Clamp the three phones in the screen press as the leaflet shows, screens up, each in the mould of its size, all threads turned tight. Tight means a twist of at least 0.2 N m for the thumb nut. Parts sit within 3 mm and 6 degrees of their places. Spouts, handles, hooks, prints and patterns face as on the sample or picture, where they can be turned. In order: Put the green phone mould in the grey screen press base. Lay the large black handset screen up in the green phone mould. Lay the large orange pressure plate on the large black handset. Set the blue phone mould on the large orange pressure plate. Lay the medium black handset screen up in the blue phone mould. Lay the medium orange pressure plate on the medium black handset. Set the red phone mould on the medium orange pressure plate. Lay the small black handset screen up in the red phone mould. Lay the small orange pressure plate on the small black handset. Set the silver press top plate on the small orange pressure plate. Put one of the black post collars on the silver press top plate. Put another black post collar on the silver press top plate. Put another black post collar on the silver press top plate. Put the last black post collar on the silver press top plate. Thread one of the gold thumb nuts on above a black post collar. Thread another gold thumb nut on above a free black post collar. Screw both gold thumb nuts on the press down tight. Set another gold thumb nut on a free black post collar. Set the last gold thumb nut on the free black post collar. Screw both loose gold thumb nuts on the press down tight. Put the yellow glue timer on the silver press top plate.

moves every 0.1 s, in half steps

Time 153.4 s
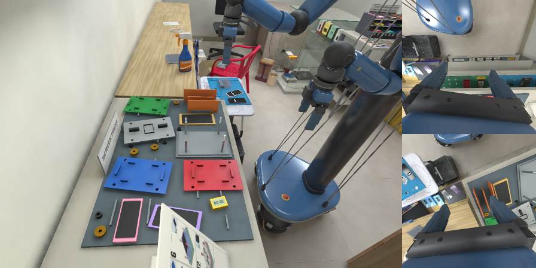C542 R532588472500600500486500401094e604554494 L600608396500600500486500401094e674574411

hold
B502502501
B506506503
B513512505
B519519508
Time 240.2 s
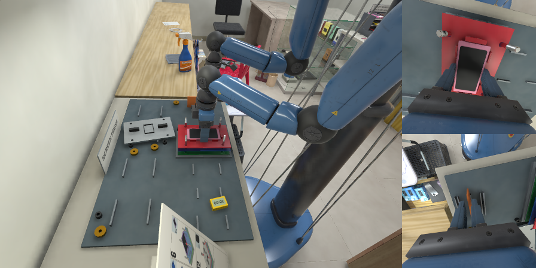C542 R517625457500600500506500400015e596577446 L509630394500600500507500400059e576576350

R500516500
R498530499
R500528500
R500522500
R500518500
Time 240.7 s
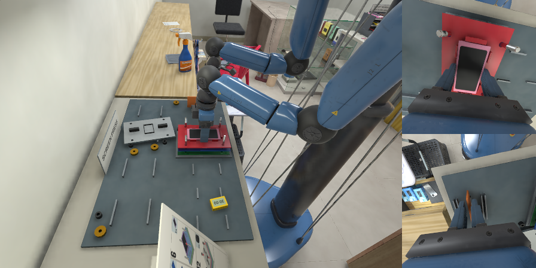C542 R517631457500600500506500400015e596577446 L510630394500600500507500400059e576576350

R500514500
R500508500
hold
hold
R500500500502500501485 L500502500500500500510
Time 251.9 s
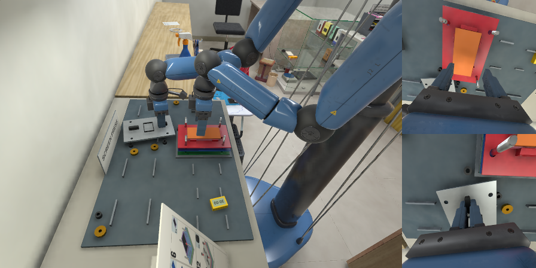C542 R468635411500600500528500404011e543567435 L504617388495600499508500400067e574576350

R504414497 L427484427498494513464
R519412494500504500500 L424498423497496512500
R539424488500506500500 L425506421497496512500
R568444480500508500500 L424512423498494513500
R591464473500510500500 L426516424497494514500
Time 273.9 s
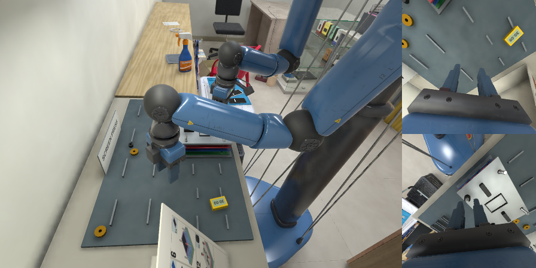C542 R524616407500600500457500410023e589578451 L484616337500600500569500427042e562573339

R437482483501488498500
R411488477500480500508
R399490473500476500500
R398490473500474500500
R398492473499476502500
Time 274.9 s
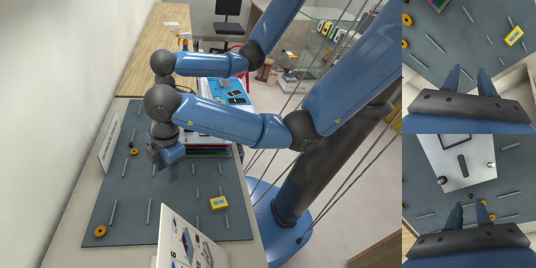C542 R476621394501600501497501400031e547568429 L484616337500600500569500427042e562573339

R475584492499482502500
R490570497499488502500
R500542500
R502516501
R503504499499500502500
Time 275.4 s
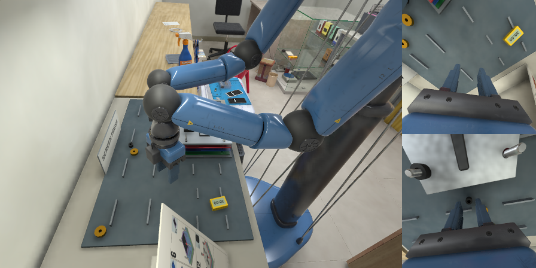C542 R473636393500600500506500400031e544565428 L484616337500600500569500427042e562573339

hold
hold
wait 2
R500512500
R500524500
R500524500
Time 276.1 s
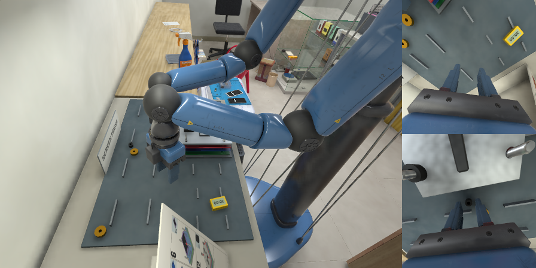C542 R473638393500600500506500400031e543565428 L484616337500600500569500427042e562573339

R500518500
R500514500
R500512500
R502508501
hold
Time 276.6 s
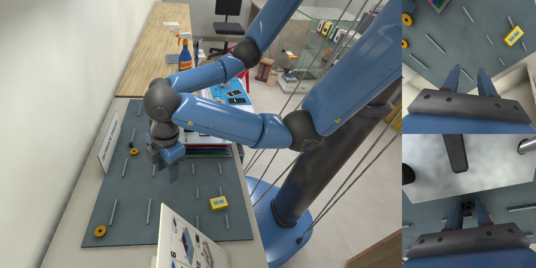C542 R473643393500600500506500400031e543565427 L484616337500600500569500427042e562573339

hold
R500500500500500500480
hold
hold
hold
hold
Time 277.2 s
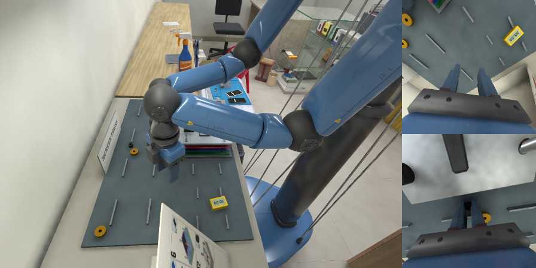C542 R473643393500600500506500400015e543565427 L484616337500600500569500427042e562573339

hold
R500500500500500500495
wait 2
R502484501
R503464499
R506438496
R513418491
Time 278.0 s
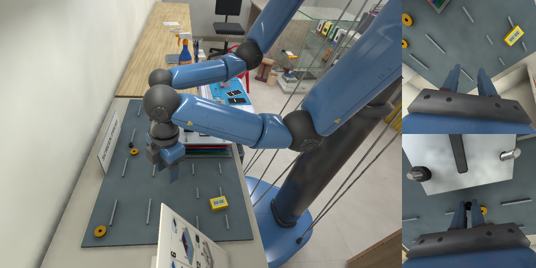C542 R473635393500600500506500400015e545566428 L483616337500600500569500427042e562573339

R534414481
R553422468
R570442456
R577464451
R563484462
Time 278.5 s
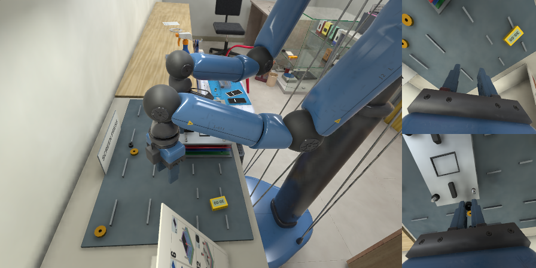C542 R490616382499600500506500400015e554570427 L484616337500600500569500427042e562573339

R544496474
R521502488
R506502496
R500502500
hold
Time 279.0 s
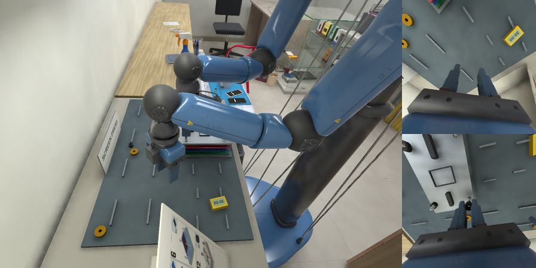C542 R494617380500600500506500400015e557571427 L483616337500600500569500427042e562573339

hold
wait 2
R500504500
R501510498
R501512498
R500510500
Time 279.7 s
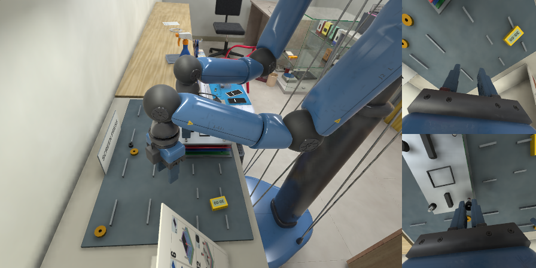C542 R494618380500600500506500400015e557571427 L484616337500600500569500427042e562573339

R500510500
R502508501
R502504501
hold
R500500500
hold
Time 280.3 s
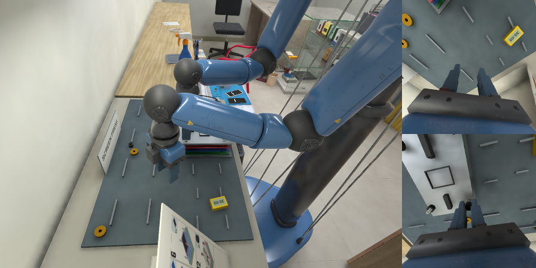C542 R494620380500600500506500400015e558571428 L484616337500600500569500427042e562573339

R500502500
R500512500
R500522500
R500522500
R502516501
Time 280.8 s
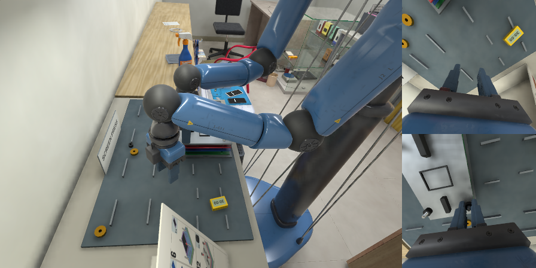C542 R494625380500600500506500400015e558571428 L484616337500600500569500427042e562573339

R500508500
R500502500
hold
hold
R500500500500500500510
R500500500500500500508
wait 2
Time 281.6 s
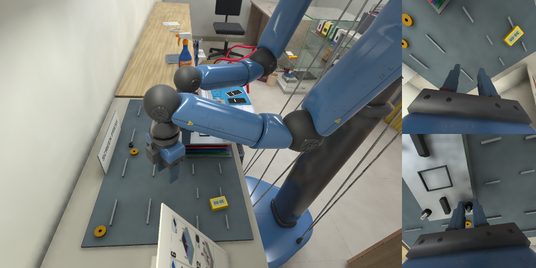C542 R494625380500600500506500400024e558571428 L484616337500600500569500427042e562573339

hold
hold
R502486501
R502460501
R493448501499498502500
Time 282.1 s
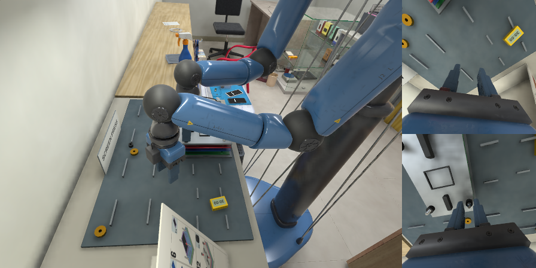C542 R494620380500600500506500400023e558571428 L484616337500600500569500427042e562573339

R479454501498494504500
R455476505496482509500
R425504508491468518500
R407524508487458523500
R400534509486454524500
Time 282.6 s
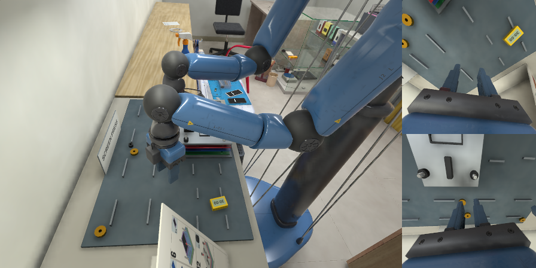C542 R476619382487599490533495406023e553570428 L484616337500600500569500427042e562573339

R400538509485454526500
R403540508484454528500
R403542508486454529500
R403542507486452529500
R412536506486458524500
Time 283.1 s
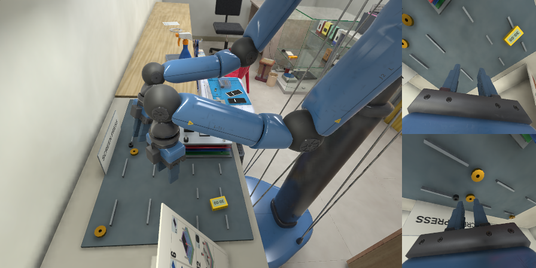C542 R449630384473591468572497430023e541564430 L484616337500600500569500427042e562573339

R426530506488466521500
R448522506493478514500
R476510504
R496500500499498502500
R503498499
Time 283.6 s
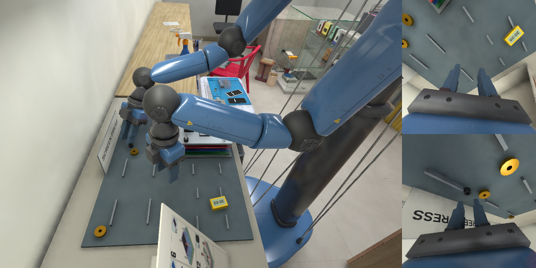C542 R440634385471587460581500441023e529557431 L483616337500600500569500427042e562573339

hold
hold
hold
hold
R500514500
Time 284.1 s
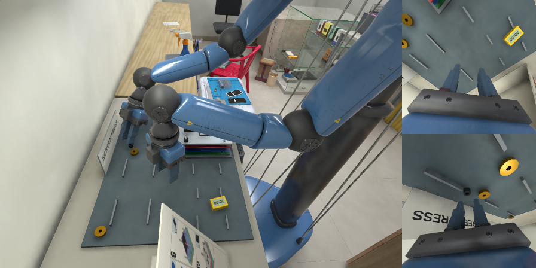C542 R440634385471587460581500441023e530557431 L483616337500600500569500427042e562573339

R503526499
R503526499
R500520500
R500512500
R500504500
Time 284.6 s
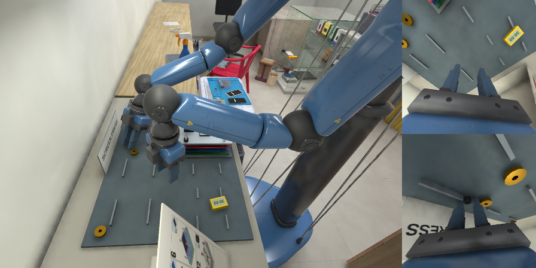C542 R440640385471587460581500441023e526554430 L483616337500600500569500427042e562573339

hold
R500498500500500500488
hold
hold
hold
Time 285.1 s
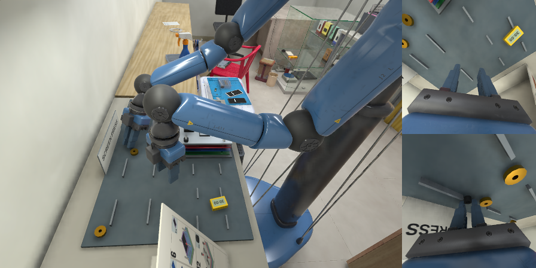C542 R440640385471587460581500441015e526553430 L484616337500600500569500427042e562573339

hold
hold
R502486501500500500495
R502468501
R509446500500504500500
R521426499500506500500
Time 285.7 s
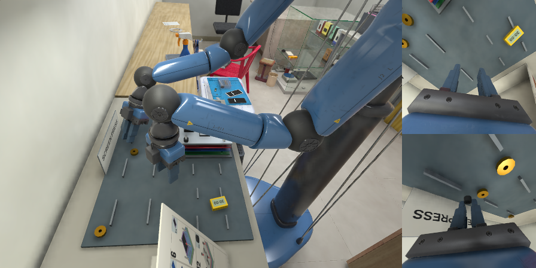C542 R441631385470587460579500439015e531558431 L483616337500600500569500427042e562573339

R543424499500508500500
R564430496500510500500
R582444495500510500500
R594458494500510500500
R601470493500512500500
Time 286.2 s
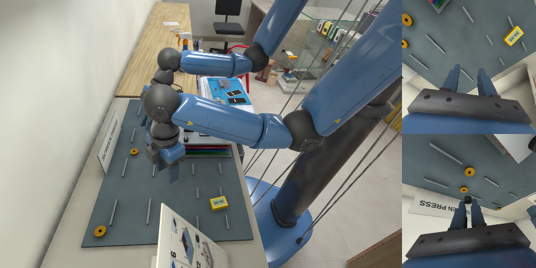C542 R462615384466587464573501432015e553571435 L484616337500600500569500427042e562573339

R604480492500512500500
R605488493498510499500
R605494493498510499500
R605498493500510500500
R607500494500510500500
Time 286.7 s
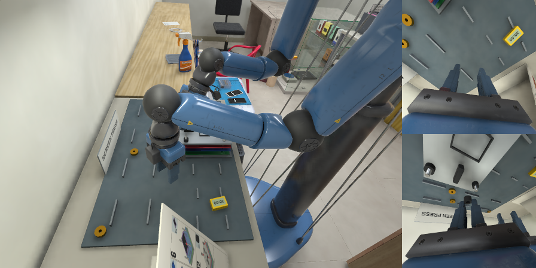C542 R491612382461586468565501424015e577577443 L484616337500600500569500427042e562573339

R605502493501512498500
R605502493501512498500
R603500494498510499500
R600502495498510499500
R581504497500508500500
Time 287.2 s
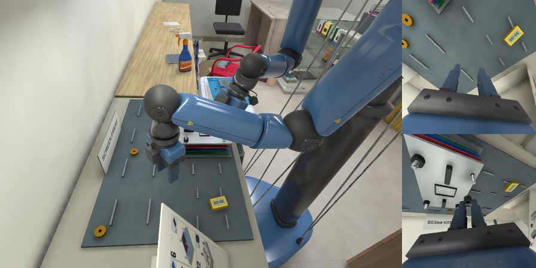C542 R520613381458586472557500417015e593577457 L484616337500600500569500427042e562573339

R556508498500504500500
R530510497
hold
hold
hold
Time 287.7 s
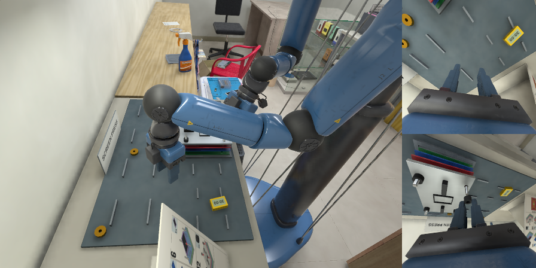C542 R525614380458586472556500417015e594576462 L483616337500600500569500427042e562573339

R500500500
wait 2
R500506500
R500510500
R502510501
R501510503
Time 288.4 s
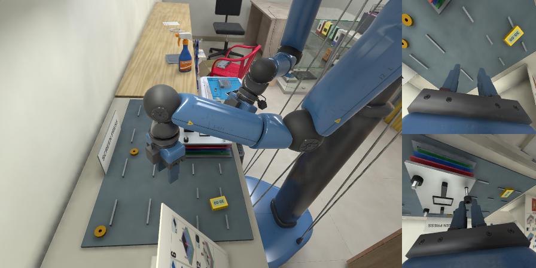C542 R525616381458586472556500417015e595576462 L484616337500600500569500427042e562573339

R500510500
R500508500
R500504500
R500502500
hold
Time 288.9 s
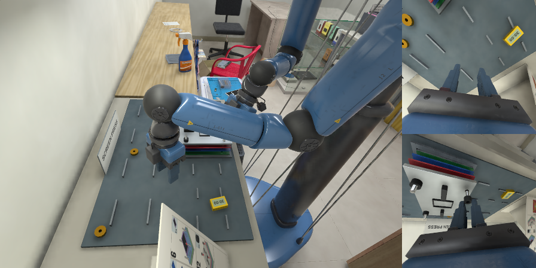C542 R525618381458586472556500417015e595576462 L484616337500600500569500427042e562573339

hold
R500512500
R500524500
R500524500
R500516500
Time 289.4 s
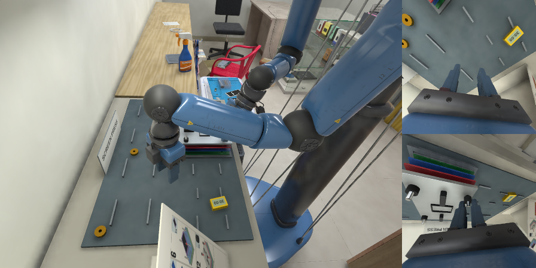C542 R525622381458586472556500417015e595576463 L484616337500600500569500427042e562573339

R502508501
hold
hold
hold
R500500500501502498510 L490508524
R500500500501502498509 L479514552500498500500
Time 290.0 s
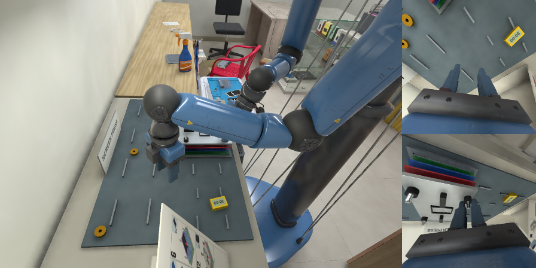C542 R525623381458587473555500417015e595576463 L483617339500600500569500427042e561573340

R500500500500500500500 L471520573
L467524586
L464524592
L464524592
L464526592
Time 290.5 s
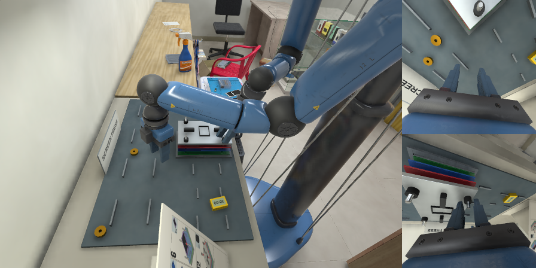C542 R525623381458587473555500417024e595576463 L475623360501600499569499428042e552568348

R500496500 L465526590
R500476500 L465524585
R499458502 L470524576
R493464510 L479530552
R484480523501498498500 L488538530
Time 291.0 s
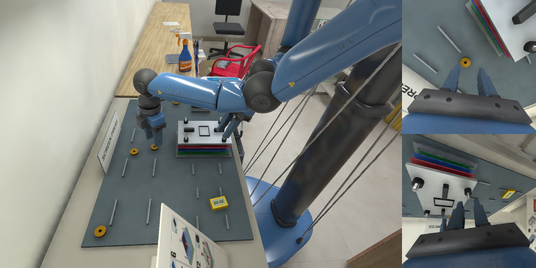C542 R524616382458587473555500417024e595576462 L465632383501600499569499428042e539559358

R470496548505494494500 L495526511
R460508569510492489518 L499508502
R453514579512490490500
R450518585512490490500
R450518585512490488500 L500500500
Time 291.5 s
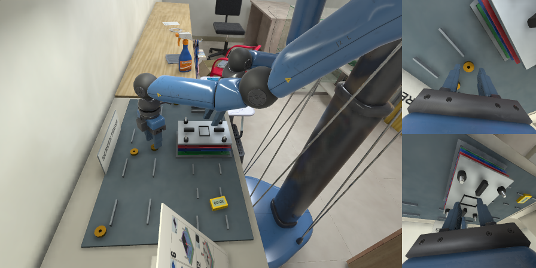C542 R513618400468592476562501421042e599576457 L465635385500600500569500428042e538558359

R449518586512490488500
R449518586512490488500
R449518586513490486500
R449518586515490487500
R449518586514490489500
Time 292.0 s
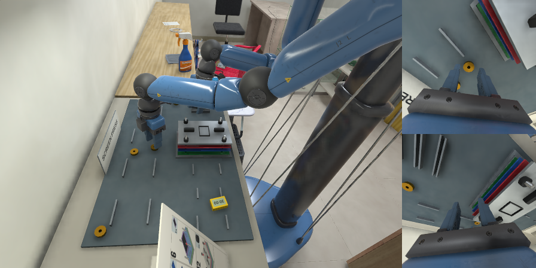C542 R499623424482597484570502429042e588578448 L464635385500600500569500428042e538558359

R449518586512490488500
R449516586512490488500
R447516586514488489500
R450516585514488489500
R452514581512490488500
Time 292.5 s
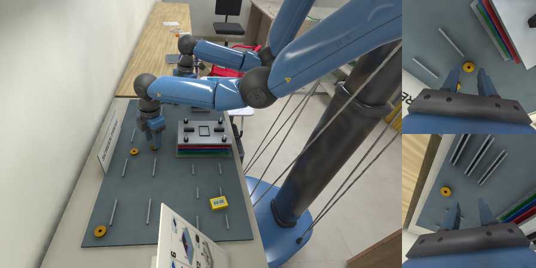C542 R485628448494600494578501437042e568576449 L464635385500600500569500428042e538558359

R457516570512492490500
R472526549510494494500
R485536526
R495526511503498499500
R499508502
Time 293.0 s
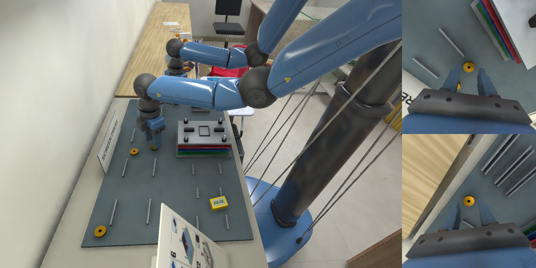C542 R478635460500600500581500441042e557574451 L464635385500600500569500428042e538558359

hold
hold
hold
R500500500
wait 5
L503500499
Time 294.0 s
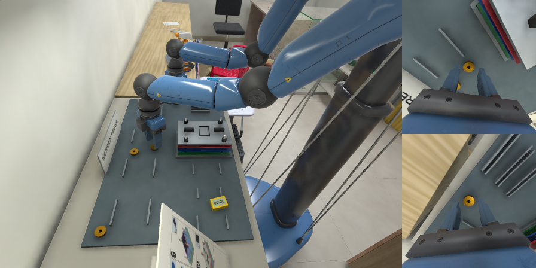C542 R478635460500600500581500441042e557574451 L464635385500600500569500428042e538558359

hold
hold
L500498500
hold
L500506500
L500520500
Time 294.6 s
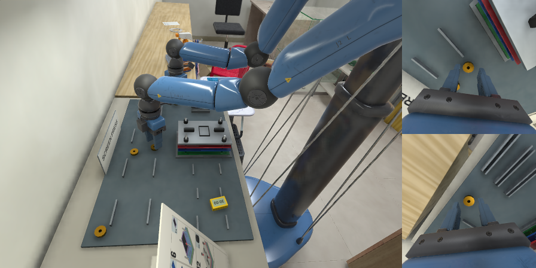C542 R478635460500600500581500441042e557574451 L465636385500600500569500428042e538558359

L502524501
L502520501
L500516500
L500514500
L500510500
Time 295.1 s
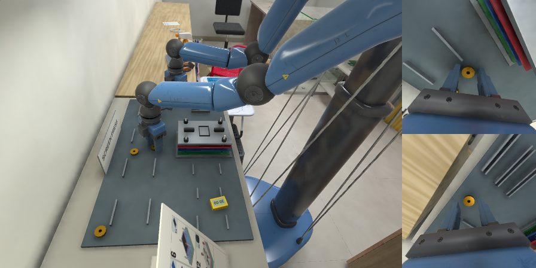C542 R478635460500600500581500441042e557574451 L465641385500600500569500428042e536556360

L500504500
hold
L501500498500500500477
hold
hold
hold
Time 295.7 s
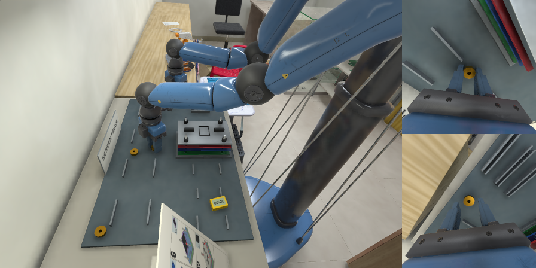C542 R478635460500600500581500441042e557574451 L465642385500600500569500428027e536556360

hold
hold
hold
L500498500500500500490
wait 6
L502484501
L502466501500496500500
L509440500500478500500
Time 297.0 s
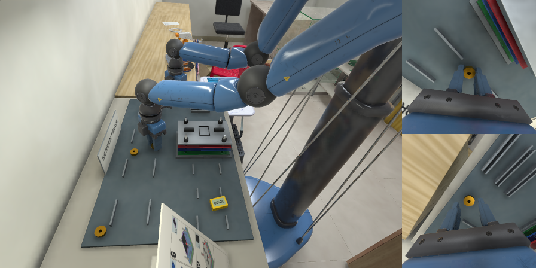C542 R478635460500600500581500441042e557574451 L465639385500600500570500429026e537558359

L521418499500458500500
L546416498500444500500
L568424497500436500500
L586442497501432498500
L597460496499430497500
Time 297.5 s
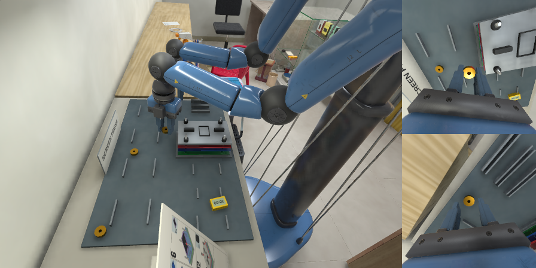C542 R478635460500600500581500441042e557574451 L479618384499600501597501474026e554568355

L606476496499430497500
L611486496501430498500
L612494494501430498500
L612500494499430497500
L609502495498430499500
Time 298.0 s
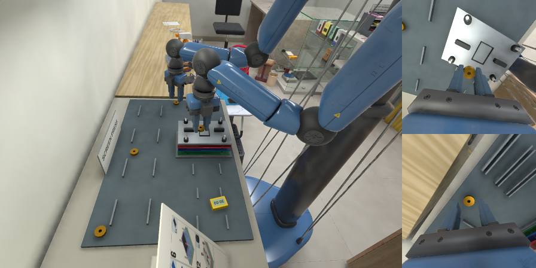C542 R478635460500600500581500441042e557574451 L506614383500600500594500533026e578576347

L604502497500434500500
L581504497501452498500
L555508498501470498500
L527508500501484498500
L506506501
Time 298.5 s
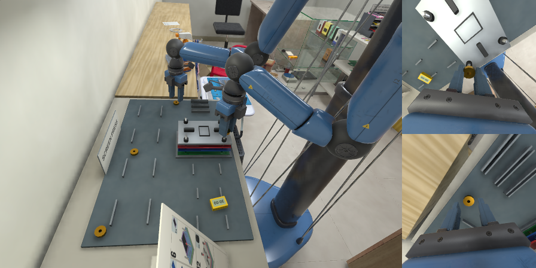C542 R478635460500600500581500441042e557574451 L528615382500600500569500572026e592578340

hold
hold
hold
hold
hold
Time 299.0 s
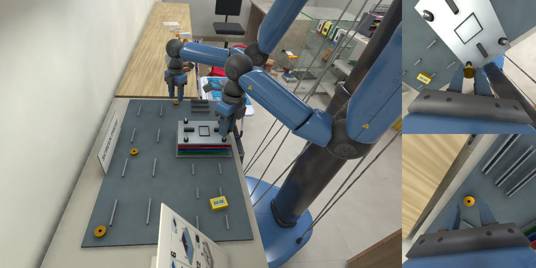C542 R478635460500600500581500441042e557574451 L528616382500600501569500572026e592578340

L500504500
L499510502498502499500
L499512502
L500510500
L501508498
